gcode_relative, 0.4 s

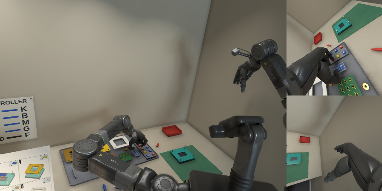R 545 -84 1293, 0 0 -100, 100 -1 0, 96, tips 15 -12 123, 21 106 124, 4 106 125, -13 107 122, -28 104 102. L 516 371 846, 0 0 -100, -65 76 0, 25, tips 17 -19 106, 17 -75 107, 6 -44 74, -10 -40 66, -21 -39 60. Base. Camera -459 280 1599, 92 8 -39, 14 -99 10

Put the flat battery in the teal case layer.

T2 G91 G1 X-1.1 Y3.5 Z-5.2 A-0.1 B-0.1 C-1.4 S24.8
